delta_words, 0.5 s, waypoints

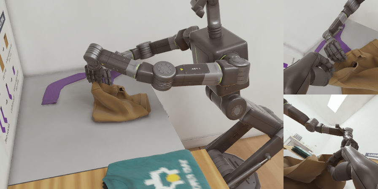R -209 840 1542, 19 52 -83, 11 -85 -51, 0, tips 17 50 120, 24 61 127, 5 58 126, -13 51 122, -27 52 109. L -240 768 1460, -1 100 2, 23 3 -97, 0, tips 15 -53 119, 23 -57 125, 3 -55 125, -13 -52 121, -27 -53 109. Base. Camera 1746, -3 50 87, 100 5 0

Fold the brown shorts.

R right 1 up 1 near 3 tipaway 0t504529480i495470486m500486493r500500500l500500500 L right 1 near 4 tipaway 0t506473481i496525488m501510495r500500500 B500499500
